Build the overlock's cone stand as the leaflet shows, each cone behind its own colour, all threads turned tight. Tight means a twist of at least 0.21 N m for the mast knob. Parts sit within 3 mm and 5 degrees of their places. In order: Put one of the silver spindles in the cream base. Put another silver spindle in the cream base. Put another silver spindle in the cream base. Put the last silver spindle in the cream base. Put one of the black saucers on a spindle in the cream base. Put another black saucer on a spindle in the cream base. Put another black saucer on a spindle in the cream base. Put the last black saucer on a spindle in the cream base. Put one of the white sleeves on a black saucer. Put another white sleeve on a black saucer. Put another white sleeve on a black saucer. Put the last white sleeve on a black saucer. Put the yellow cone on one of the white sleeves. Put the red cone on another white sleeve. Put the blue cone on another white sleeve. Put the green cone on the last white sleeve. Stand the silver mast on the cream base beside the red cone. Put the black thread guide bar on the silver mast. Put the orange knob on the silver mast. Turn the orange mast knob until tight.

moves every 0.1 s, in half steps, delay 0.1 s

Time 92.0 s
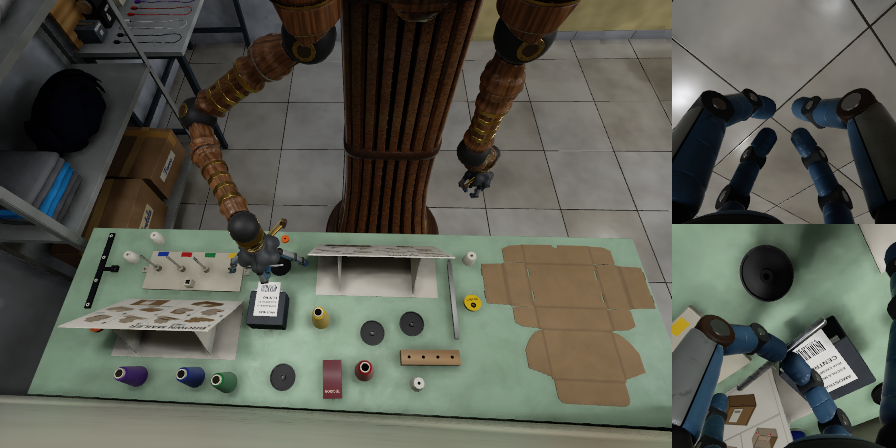C563 R422772349500600500508500400001t500490663i621500675m500510663r385500677e380697444 L647891493500600500400500505029t500524678i525500679m500475679r475500679e599746439

R464472502
R482478501
R496478500
R502482501
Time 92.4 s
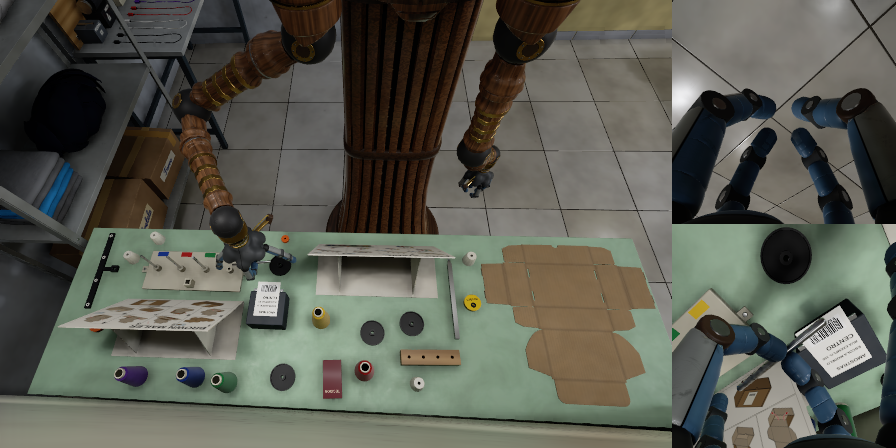C563 R417766349500600500508500400001t500490663i621500675m500510663r385500677e378694445 L647891493500600500400500505029t500524678i525500679m500475679r475500679e599746439

hold
hold
hold
B494500500
B481500500
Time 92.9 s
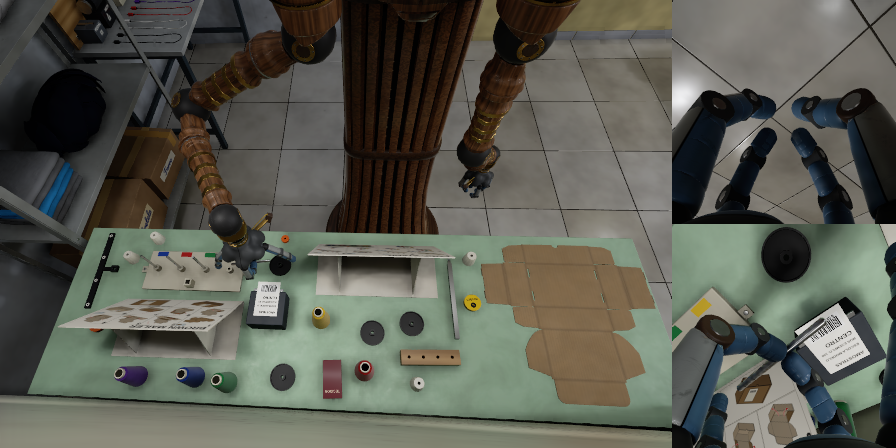C563 R417766349500600500508500400001t500490663i621500675m500510663r385500677e378693446 L647891493500600500400500505029t500524678i525500679m500475679r475500679e599746440

B466499500
B454499500
B448499499
B449500499
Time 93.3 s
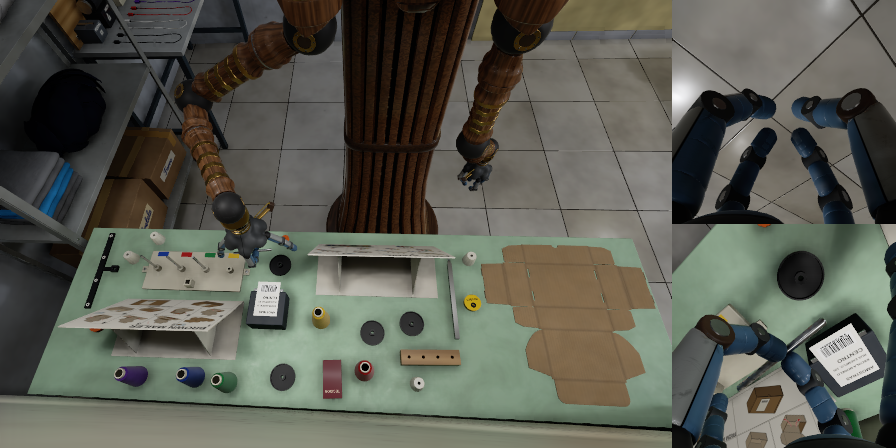C563 R418766366500600500508500400001t500490663i621500675m500510663r385500677e378693465 L648891509500600500400500505029t500524678i525500679m500475679r475500679e600746458

B457500500
R501502492500500500500 B470500500
B486499500
hold
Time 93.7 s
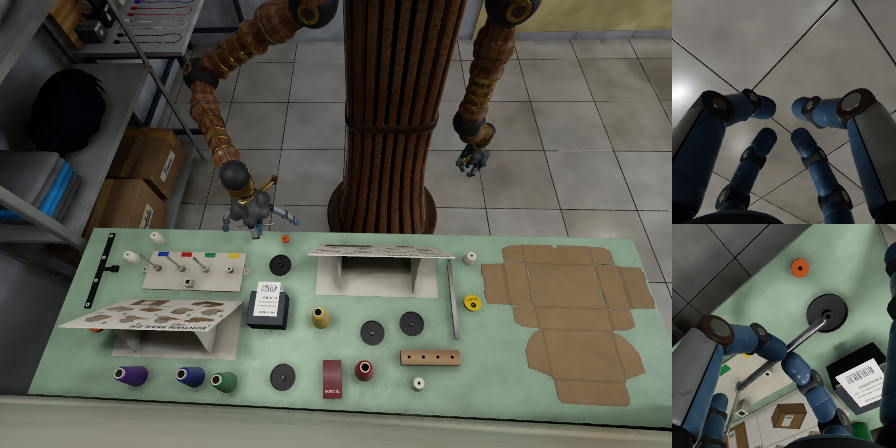C563 R418765384500600499508499400001t500490663i621500675m500510663r385500677e379693479 L649891526500600499400500506029t500524678i525500679m500475679r475500679e600746472

hold
hold
hold
hold
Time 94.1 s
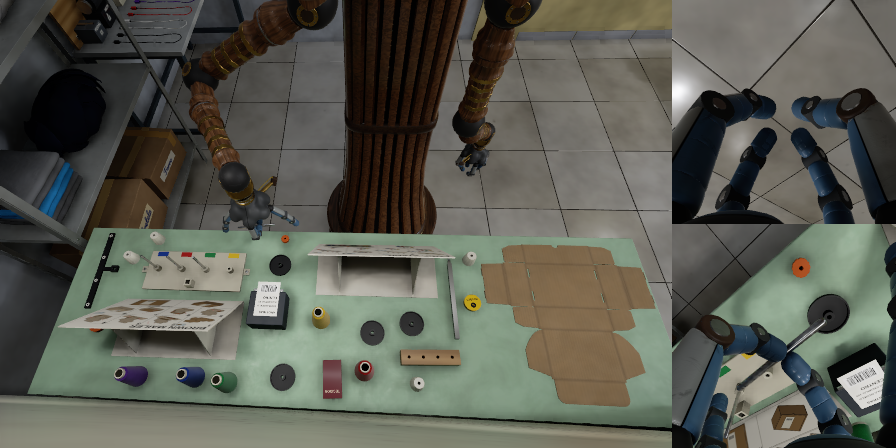C563 R418766382500600500508500400001t500490663i621500675m500510663r385500677e379693479 L648891525500600500400500506029t500524678i525500679m500475679r475500679e600746472

R503496503
hold
hold
R497500497500492500500
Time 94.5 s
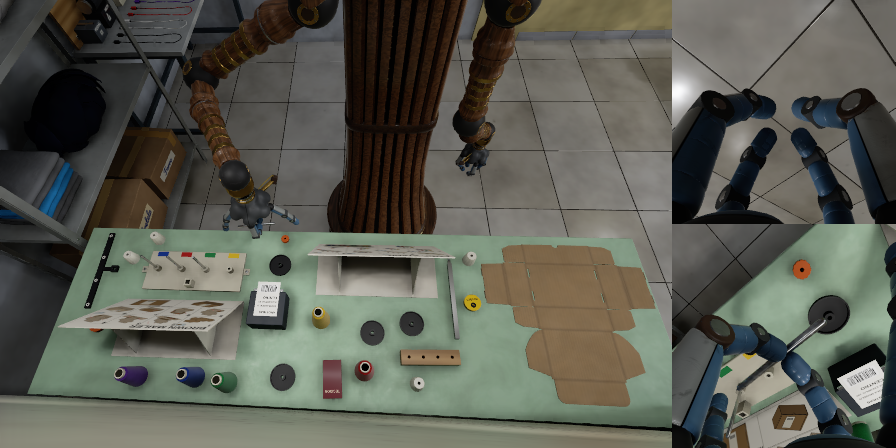C563 R418765383500600500508500400001t500490663i621500675m500510663r385500677e379693479 L648891526500600500400500506029t500524678i525500679m500475679r475500679e600746472

R493500497500484500500
R487498494500476500500
R484500493500470500500
R482500492500466500500t500505497i499500500m500491493
